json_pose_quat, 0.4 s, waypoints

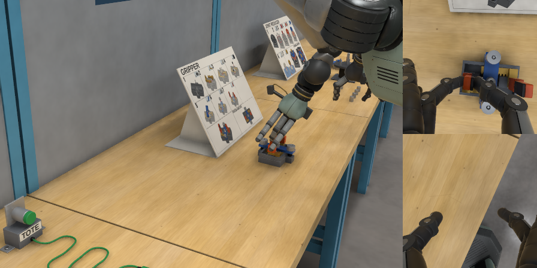R 502 -250 143, 34 -17 -92, -45 -89 0, 82, tips 0 -51 145, 23 101 131, 0 49 147, -23 103 129. L 419 132 89, 29 30 -91, 57 -82 -9, 7, tips 0 12 143, 23 -86 142, 0 -13 145, -23 -81 144. Base. Camera -632 969 619, 81 -45 -37, -47 -88 4
{"right": {"position": [0.502, -0.250, 0.143], "rotation": [0.046, 0.954, -0.228, 0.190], "gripper": 0.082, "thumb": [0.000, -0.051, 0.145], "index": [0.023, 0.101, 0.131], "middle": [0.000, 0.049, 0.147], "ring": [-0.023, 0.103, 0.129]}, "left": {"position": [0.419, 0.132, 0.089], "rotation": [0.104, -0.934, -0.284, -0.189], "gripper": 0.007, "thumb": [0.000, 0.012, 0.143], "index": [0.023, -0.086, 0.142], "middle": [0.000, -0.013, 0.145], "ring": [-0.023, -0.081, 0.144]}, "base": [0.000, 0.000, 0.000]}

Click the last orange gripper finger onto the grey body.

{"right": {"position": [0.501, -0.250, 0.144], "rotation": [0.045, 0.954, -0.228, 0.190], "gripper": 0.083, "index": [0.023, 0.103, 0.129]}, "left": {"position": [0.418, 0.132, 0.093], "rotation": [0.104, -0.934, -0.284, -0.188], "gripper": 0.000, "thumb": [0.000, -0.009, 0.132], "index": [0.023, -0.089, 0.140], "middle": [0.000, 0.021, 0.126]}}
